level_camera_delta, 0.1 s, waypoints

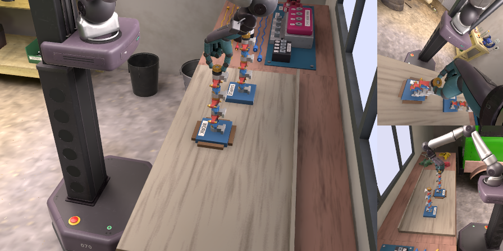R 83 586 1094, 0 100 0, -86 0 51, 13, tips 15 26 125, 15 65 126, 6 43 74, -10 40 66, -21 39 60. Base. Camera 864, 0 59 81, 100 0 0

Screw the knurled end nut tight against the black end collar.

R500500500500500501487t501516496i502486495m500500497r500500497l501500497 B500500500
